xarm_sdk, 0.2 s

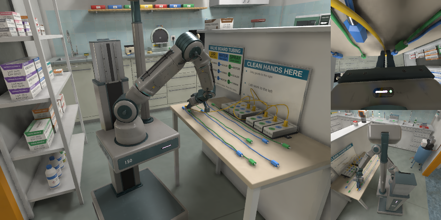R -66 461 723, -76 -4 -64, 6 -100 -1, 5. Base. Camera 884 -295 1193, -79 48 -37, 53 84 -5
arm.set_servo_cartesian([-66.5, 460.7, 723.4, -178.8, 50.0, 4.5])
arm.set_gripper_position(42)
base.move(0.0, 0.0, 0.0)

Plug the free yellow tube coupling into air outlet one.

arm.set_servo_cartesian([-66.7, 467.7, 723.8, -178.8, 49.9, 4.5])
arm.set_gripper_position(52)
